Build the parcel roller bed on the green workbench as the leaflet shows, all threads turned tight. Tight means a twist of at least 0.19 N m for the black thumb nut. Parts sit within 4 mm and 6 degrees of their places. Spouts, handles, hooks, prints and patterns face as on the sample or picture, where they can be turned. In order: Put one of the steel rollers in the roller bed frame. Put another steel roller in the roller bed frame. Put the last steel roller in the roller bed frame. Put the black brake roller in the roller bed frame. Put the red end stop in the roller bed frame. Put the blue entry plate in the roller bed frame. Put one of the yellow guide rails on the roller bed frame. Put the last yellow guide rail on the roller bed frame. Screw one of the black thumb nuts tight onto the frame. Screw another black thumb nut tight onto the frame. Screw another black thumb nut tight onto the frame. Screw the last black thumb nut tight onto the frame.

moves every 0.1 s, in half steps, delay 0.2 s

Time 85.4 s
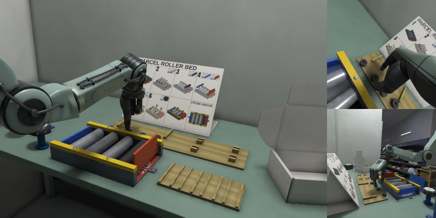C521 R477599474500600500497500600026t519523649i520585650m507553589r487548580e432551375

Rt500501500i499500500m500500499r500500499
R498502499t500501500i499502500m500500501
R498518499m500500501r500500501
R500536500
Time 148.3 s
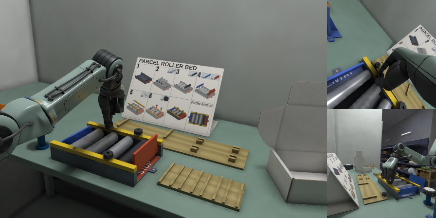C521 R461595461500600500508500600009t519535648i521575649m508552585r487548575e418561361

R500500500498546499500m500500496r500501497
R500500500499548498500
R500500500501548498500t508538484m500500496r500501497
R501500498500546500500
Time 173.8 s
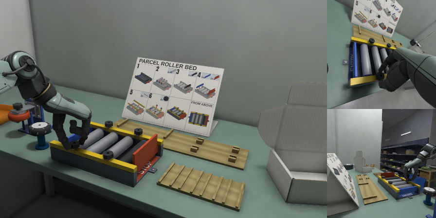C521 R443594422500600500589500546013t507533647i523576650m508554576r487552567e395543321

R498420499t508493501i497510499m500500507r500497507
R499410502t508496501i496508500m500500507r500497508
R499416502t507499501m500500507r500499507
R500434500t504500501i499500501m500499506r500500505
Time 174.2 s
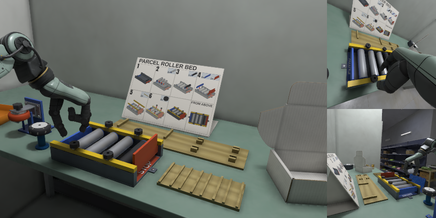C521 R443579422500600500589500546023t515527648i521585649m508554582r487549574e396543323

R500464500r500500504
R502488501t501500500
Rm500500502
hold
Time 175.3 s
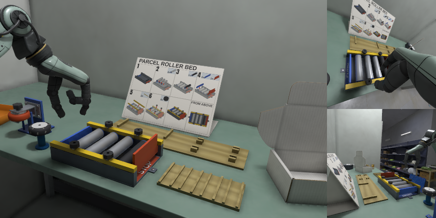C521 R443570422500600500589500546023t519527648i520585650m508552590r487549580e397543326

done
